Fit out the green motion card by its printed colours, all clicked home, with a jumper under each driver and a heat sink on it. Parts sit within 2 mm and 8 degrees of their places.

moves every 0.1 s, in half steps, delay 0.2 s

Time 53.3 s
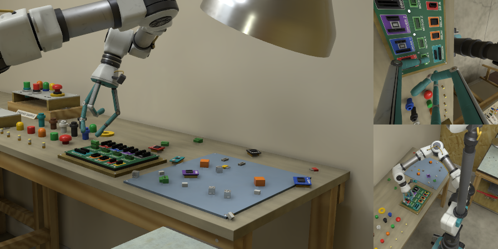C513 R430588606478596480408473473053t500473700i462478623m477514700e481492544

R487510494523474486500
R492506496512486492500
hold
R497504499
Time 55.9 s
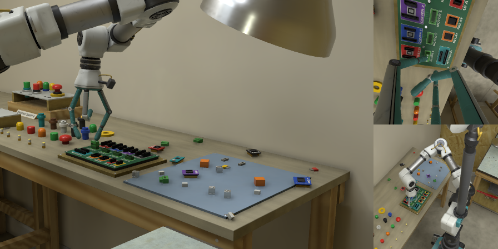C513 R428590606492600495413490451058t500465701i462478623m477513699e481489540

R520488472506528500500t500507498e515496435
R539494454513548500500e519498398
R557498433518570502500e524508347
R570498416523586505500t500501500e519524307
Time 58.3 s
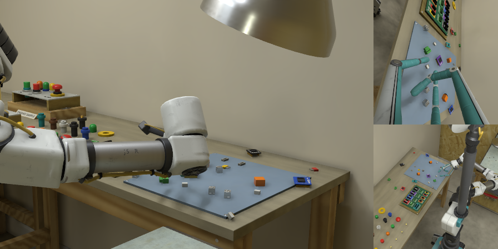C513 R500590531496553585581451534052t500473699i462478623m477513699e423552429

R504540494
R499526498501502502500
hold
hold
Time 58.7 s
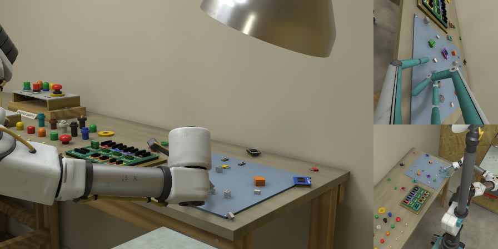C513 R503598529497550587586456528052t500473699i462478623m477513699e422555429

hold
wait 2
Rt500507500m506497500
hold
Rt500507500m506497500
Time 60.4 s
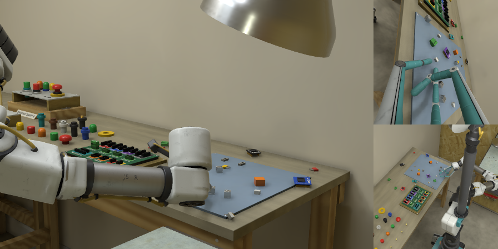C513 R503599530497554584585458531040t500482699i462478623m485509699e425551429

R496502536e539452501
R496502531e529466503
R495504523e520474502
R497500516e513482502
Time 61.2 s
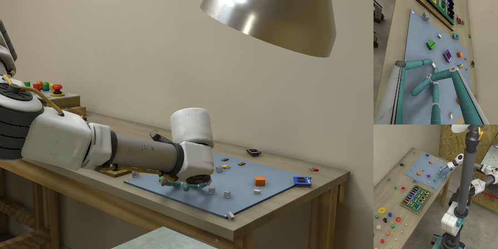C513 R502600538496561579585461535040t500482699i462478623m485509699e433539429

hold
hold
Rt500504500m506497500
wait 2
Rt500503500m503497500
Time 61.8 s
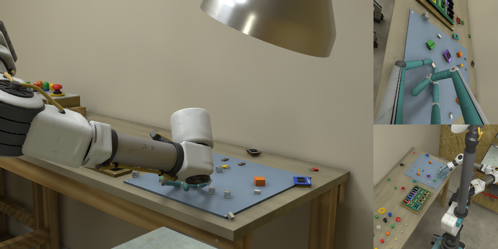C513 R502600538496561579585461535036t500485699i462478623m488507699e433539429

Rt500505500m504495500
Rt500506500m504494500
Rt500506499m505492498
Rt500506498m506491497
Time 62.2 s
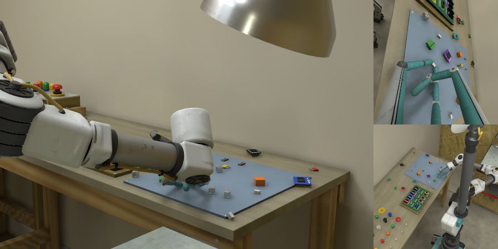C513 R502600538496561579585461535034t500486700i462478623m490507701e433539429

Rt500505497m504491496
hold
hold
hold
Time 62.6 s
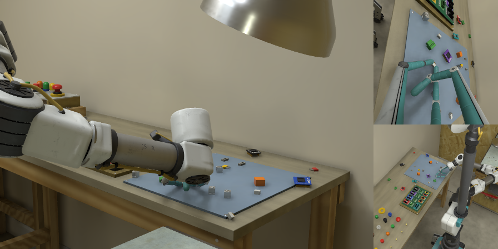C513 R502600538496561579585461535034t500486700i462478623m489506700e433539429

hold
R498494501
R498492501e504486499
R496484501e504484499
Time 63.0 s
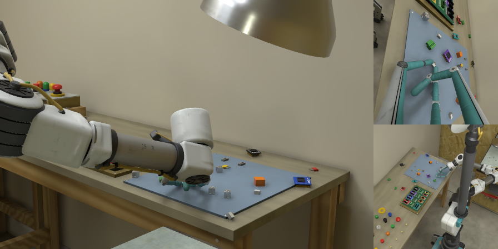C513 R502600538496561579585461535034t500487699i462478623m489506700e433539429

R496478501e503476497
R498472501e501482497
R497476499e501482497
R498480501e504480499
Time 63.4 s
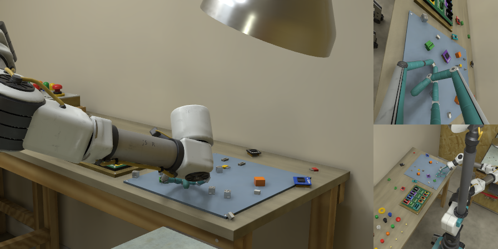C513 R502598538496561579585461535034t500487699i462478623m488506700e434535428

R496486499e506482500
hold
hold
hold
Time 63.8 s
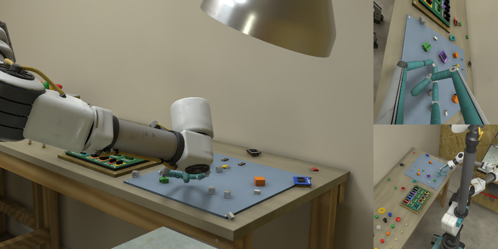C513 R502595538496562579585461535034t500487699i462478623m488506700e434532428

R498498501
hold
hold
R498486501
R496474501e501484497
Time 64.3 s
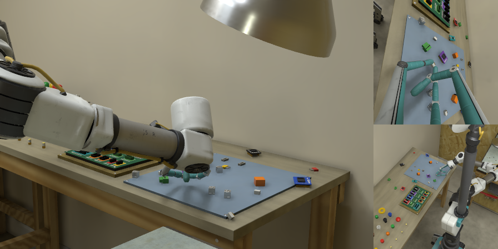C513 R502595538496561579585461535034t500487699i462478623m488506700e434532428

R495464504499498496500
R492464507499492490500e505480502
R486472520498478477500
R476484534498464465500
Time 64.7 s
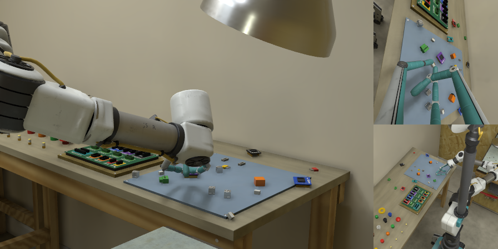C513 R502590538496562578584459537034t500487699i462478623m488506700e434528428

R467492550497448448500
R461494558495436438500
R457494564496428434500
R456494567498426433500e546508528
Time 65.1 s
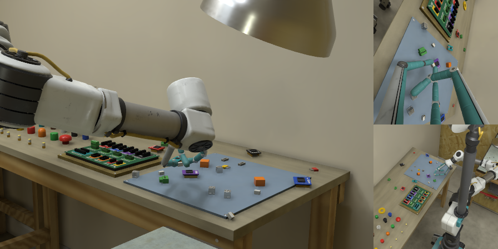C513 R497589546492565575556440558034t500487699i462478623m488506700e438528430

R456496568499424432500e547510532
R456496567502422434500e550504533
R456494567503420435500e556492539
R454496567503418437500e558492543
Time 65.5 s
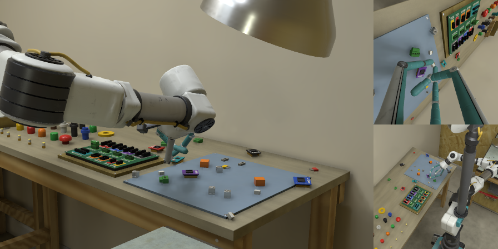C513 R490589557487571569496430571034t500487699i462478623m488506700e447528435

R456494568505416441500
R456496567505416443500
R456496567508416444500
R454496567510414445500
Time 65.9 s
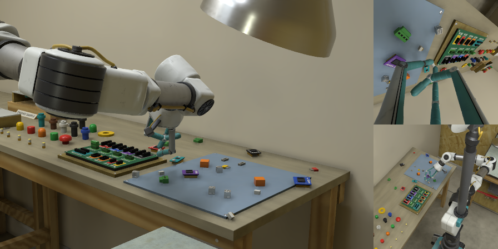C513 R482589569480576562438441552034t500487699i462478623m488506700e459526443

R454496567513414447500
R454496567514412449500
R456496567514412450500
R456496567515410452500
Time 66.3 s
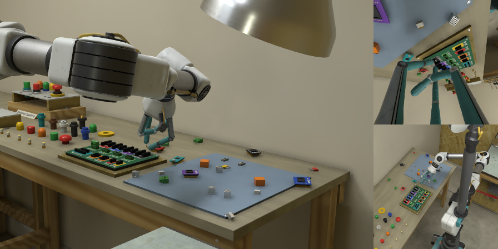C513 R474589581474580555406466505034t500487699i462478623m488506700e470521455

R456496567517410454500e551472584
R454496567519410457500
R456496568519408459500
R456496567520408461500
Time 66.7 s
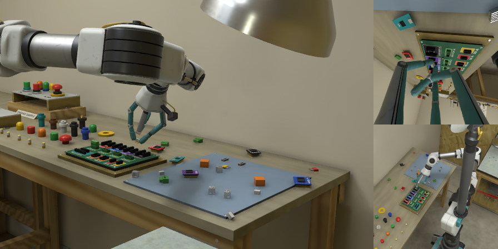C513 R466589592469583547413496451034t500487699i462478623m488506700e480516471

R457496564521412465500
R459498559521418469500e526490584
R466504548519432476500e518492570
R473514537515448482500e513500555
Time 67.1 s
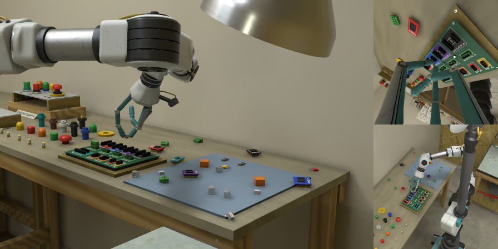C513 R459589603464585538453519414034t500487699i462478623m488506700e486513488

R483528523511468488500
R489538510506482494500
R495534504
R496522501
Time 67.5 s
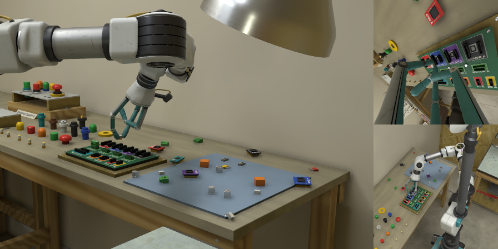C513 R455594608462586535479529407034t500487699i462478623m488506700e488513496

hold
R497502499
hold
hold
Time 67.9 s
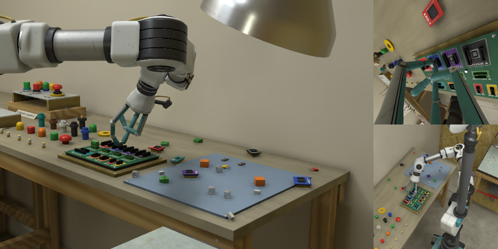C513 R455597609462586535479529407034t500487699i462478623m488506700e488515497

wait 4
R498500501
R498502501
R498504501
R497504499
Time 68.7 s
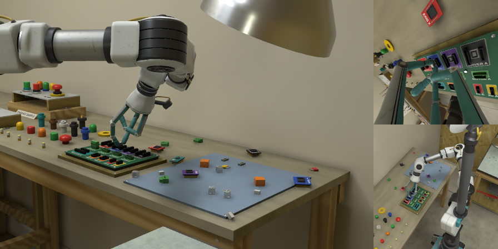C513 R455597609462586535479529407034t500487699i462478623m488506700e488515496

R497504499
hold
hold
R498500501499500498500
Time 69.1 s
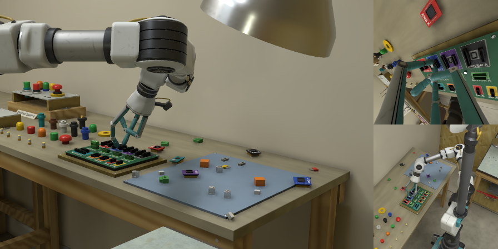C513 R455598608462586535479529407035t500487699i462478623m487505700e488515497

hold
hold
hold
hold
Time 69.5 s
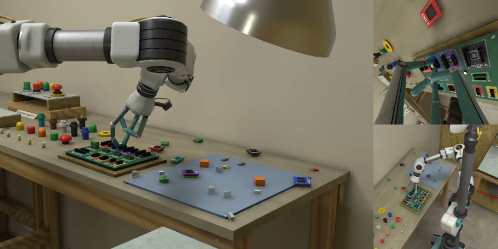C513 R455598609463586535480529407035t500487699i462478623m487505700e488515497

Rt500494500m497502500
Rt500495499m495503500
Rt500495499m494504500
Rt500498500m497502500
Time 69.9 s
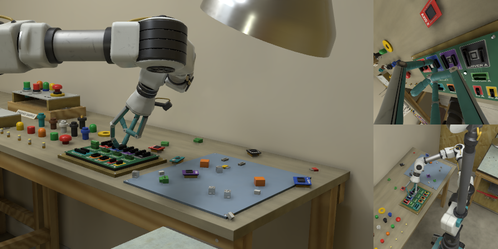C513 R456598609463586535480529406039t500482699i462478623m485507700e488515497

Rt500500501m501500500
Rt500501501m503499499
hold
Rt500501500
Rm501501500
hold
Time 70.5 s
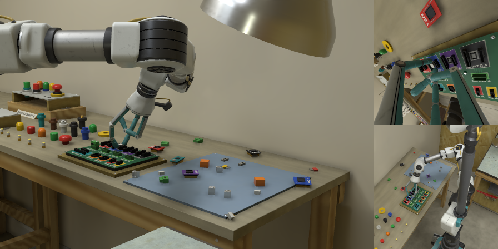C513 R455598609463586535480529407040t500482699i462478623m484509699e488515497

hold
R496490499499496496500
R494482500494492489500
R490472501485482476500
R485468501474472463500
R482472504464462451500e497418624
R482482504457456445500e486410647
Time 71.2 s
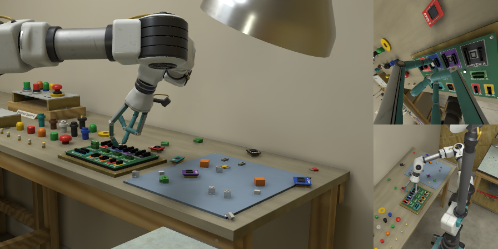C513 R455596608468591528489525404040t500482699i462478623m485509699e489509504

R485488505459458451500
R486494503463466462500
R490496501474478475500
R493498498485488486500
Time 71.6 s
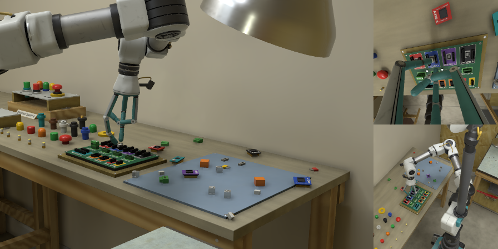C513 R454594607494600499518500402040t500482699i462478623m485509699e486496529

hold
R499498498499498498500
hold
hold
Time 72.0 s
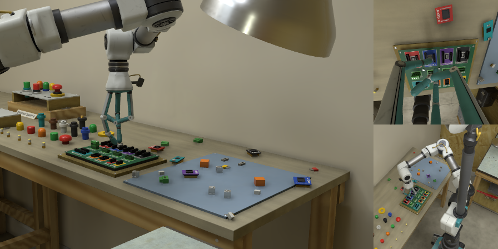C513 R454594606503599490525489404040t500482699i462478623m485509699e484493535

hold
R496500501
R498502501
R498506501
R499510498
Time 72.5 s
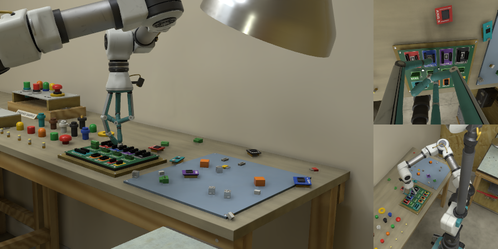C513 R454594606503599490525490404040t500482699i462478623m485509699e484494535

R497514499
R497514499
R497514499t500498502
R497516499t500495503
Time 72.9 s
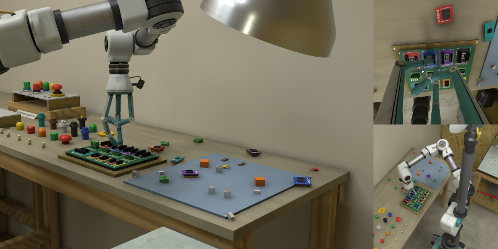C513 R454595606503600490525490404039t500484698i462478623m485509699e484494536

R499516496t500492504
Rt500488505
Rt500485505
Rt500483505
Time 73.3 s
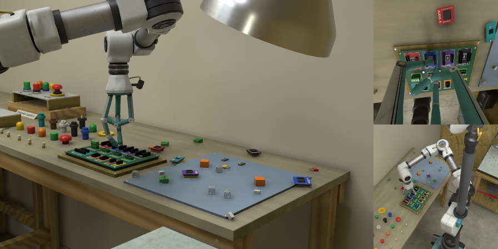C513 R454595607503600491525491404038t500486698i462478623m485509699e485495535

Rt500481505
Rt500480505
Rt500479505
Rt500487503
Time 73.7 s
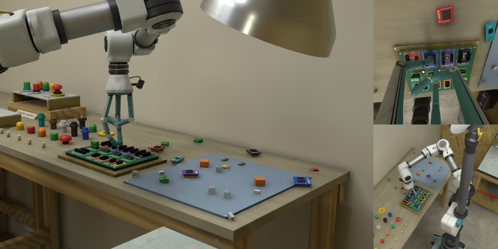C513 R454595606503600492525491404039t500484699i462478623m485509699e485495535

R497516499
R497512499
R497504499t500488503
R499498498t500489503
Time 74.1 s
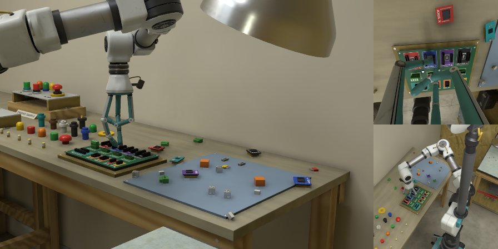C513 R454595606503600491525491404040t500483699i462478623m485509699e485495535

R501488496496498501500t500490503
R508478487498498505500
R525458462499494515500t500494501
R546440433499490526500
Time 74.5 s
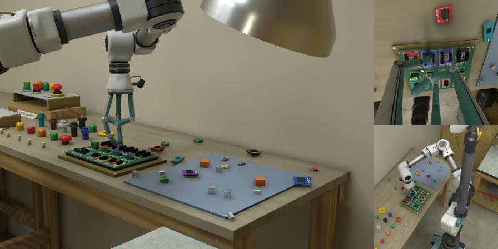C513 R455594605501599490526490404046t500473702i462478623m485509699e485495534

R568432404501484538500t500499500e518522352
R583440386501480546500
R589466375503480552500
R592496370506478553500
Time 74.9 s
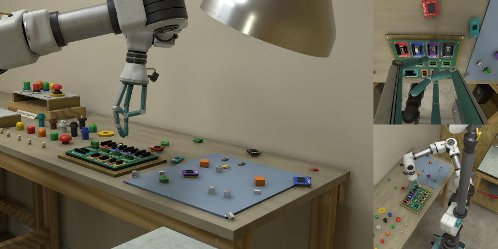C513 R465583591482598490535497407048t500471702i462478623m485509699e488498510

R592530370508478552500
R593552372510480552500e490558425
R586562376509482550500
R580564385510484545500
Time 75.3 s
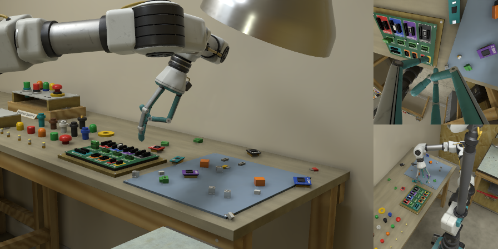C513 R480586567452587491545515412048t500471702i462478623m485509699e486510490

R564554405511486536500
R549542428509490526500
R527524456506492517500
R513512476
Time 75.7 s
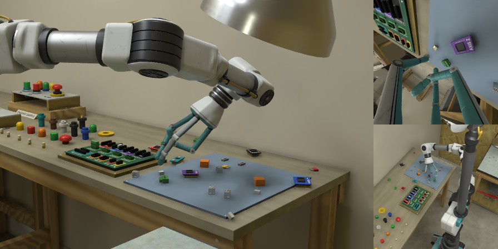C513 R491595549433573492546533417048t500471702i462478623m485509699e486517487

R504504492
hold
hold
R496498499500500500500
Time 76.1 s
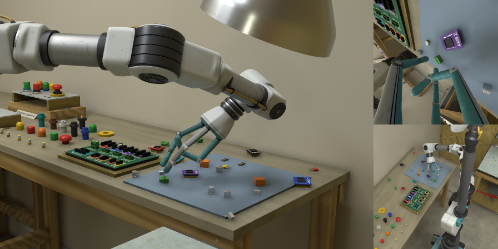C513 R493597546430571491546535419048t500471702i462478623m485509699e486519488

hold
Rt500496499m492504500
Rt500500498
Rt500503498
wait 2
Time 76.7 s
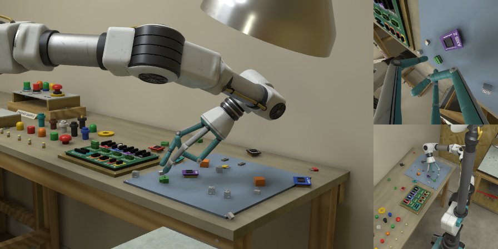C513 R493597546430571491546535419053t500470700i462478623m478513699e486519488

Rt500501500
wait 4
R498502501
R498508501
R496518501
R496526501
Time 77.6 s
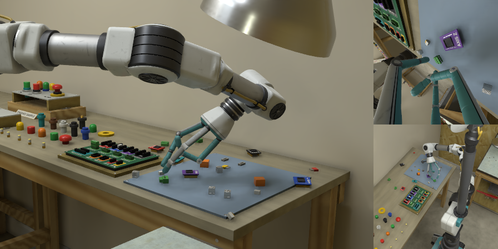C513 R493597546430571491546535419052t500473700i462478623m477513699e486519488

R496528499500502500500
R497524499
R497516499
R498508501
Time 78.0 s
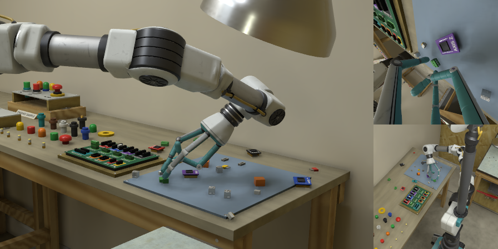C513 R493602546430571491546535418052t500473700i462478623m477513699e487521489

hold
hold
hold
hold
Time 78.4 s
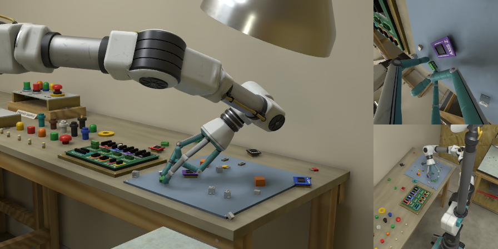C513 R493604546430571491546536418052t500473700i462478623m477513699e487521489

hold
Rt500508500m507496500
hold
Rt500507500m506497500
Rt500504500m504498500
Rt500506499m506496499
Rt500507498m508494498
R496498499t500508498m509493498
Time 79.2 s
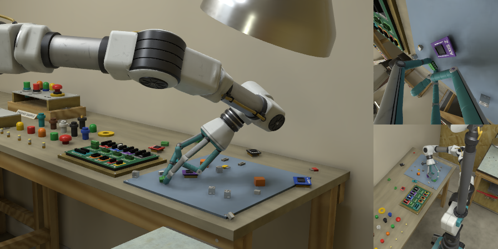C513 R493604546430571492546536418043t500481700i462478623m482511700e487521489

Rt500508498m510492497
Rt500508497m510490496
hold
hold
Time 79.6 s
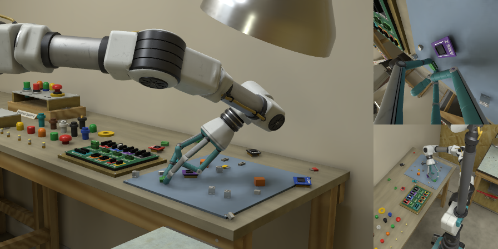C513 R493604546430571491546535418042t500483700i462478623m483511700e487521489

hold
R497496499
R497492499
R497484499
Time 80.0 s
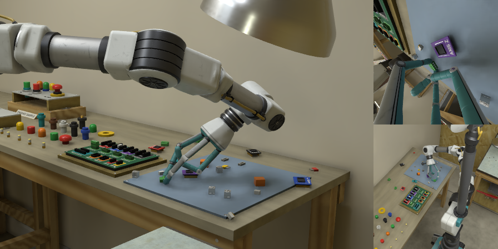C513 R493604546430571491546535418042t500482699i462478623m483511700e487521489

R496476499
R496472501
R496474501
R498480501
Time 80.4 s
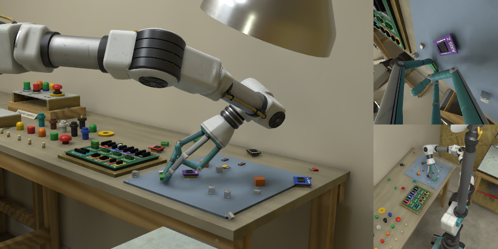C513 R493601546430571491546535418041t500483699i462478623m484511700e486520488

R497486499
hold
hold
hold
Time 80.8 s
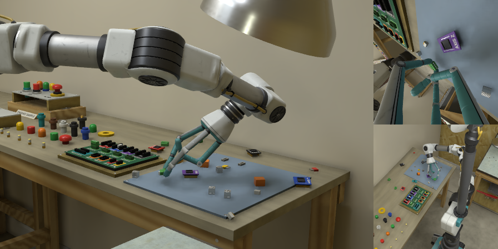C513 R493598546430571492546535418041t500483699i462478623m484511700e486520488

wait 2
R493496505496502499500
R489494510490506497500e505494513
R476490523475518494500e504486518
R463484539459530491500
R445478555442544487500
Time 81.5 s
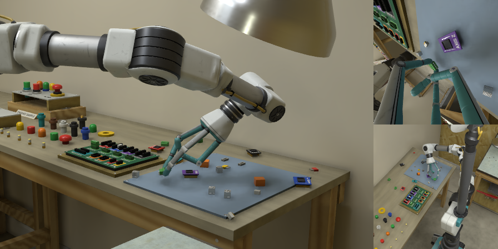C513 R492598547430571490544532416041t500483699i462478623m484511700e487518489

R435474568430554482500
R430470573422560477500
R427470577419564474500e510468571
R427470577420564471500
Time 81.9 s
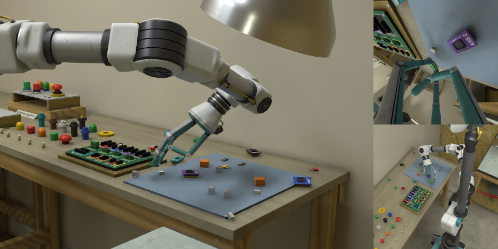C513 R483595557432572483520496402041t500483699i462478623m484511700e488515496

R427470577421566469500e505478575
R427470577423566468500
R427472575424566465500
R427472577425564461500
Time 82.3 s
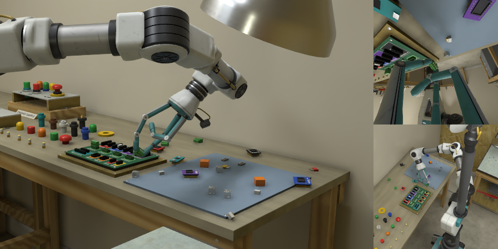C513 R471590570437573473477449417041t500483699i462478623m484511700e489509510

R427472577426564458500e490478599
R427474575427564456500e486482598
R429478574429564455500e479480603
R432484571433562454500e477488602
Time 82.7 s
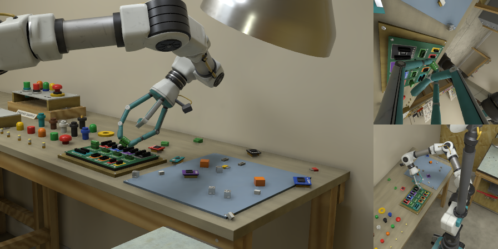C513 R459585583441572463438431463041t500483699i462478623m484511700e488504528

R437490567440556456500e474494594
R445508555451546462500e476506581
R457524541464536470500
R473540525476524481500
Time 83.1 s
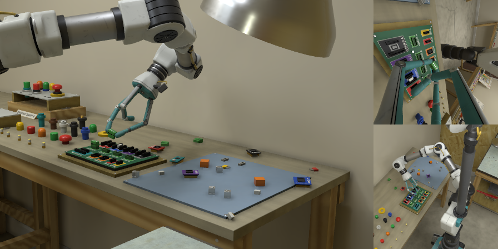C513 R448583595446571454417447516041t500483699i462478623m484511700e483502545

R485546512488514489500e496534525
R492538503e503542509
R498524501499502498500e505536502
Re504522499
